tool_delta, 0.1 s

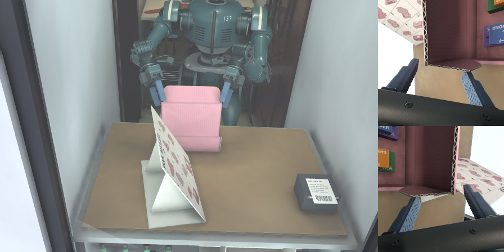R -77 738 1227, 34 71 -61, 28 -70 -66, 74. L 161 741 1235, -30 71 -64, 23 70 67, 74. Base. Camera 1769, 2 57 82, 100 -4 0

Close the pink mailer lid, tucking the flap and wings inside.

R512500502500500500499 L513500502500500500499 B500500500
